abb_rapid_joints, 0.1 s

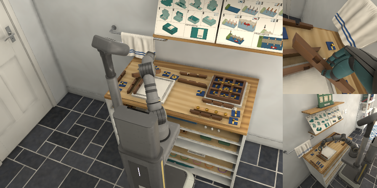R joints -39 36 -16 82 31 35 -28, 531 291 101, -12 0 -99, 80 60 -9, 13, tips 12 25 105, 18 50 106, 3 51 105. Torso joints 445. Base. Camera -837 -463 1341, 63 38 -68, 43 -90 -11
MoveAbsJ [-38.8,36.1,-15.8,82.4,30.7,34.5,-27.9], vmax, fine, tool0;
g_MoveTo 13.3;
Set_thumb [12.4,24.5,104.6];
Set_index [17.8,50.1,105.9];
Set_middle [3.4,50.8,105.4];
Set_torso [445.2];
Set_base [0.0,0.0,0.0];

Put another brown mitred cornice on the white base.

MoveAbsJ [-43.6,37.6,-25.2,80.9,26.9,36.7,-12.6], vmax, fine, tool0;
g_MoveTo 0.0;
Set_thumb [13.3,27.9,104.0];
Set_index [17.7,47.5,105.1];
Set_middle [3.4,49.9,105.1];
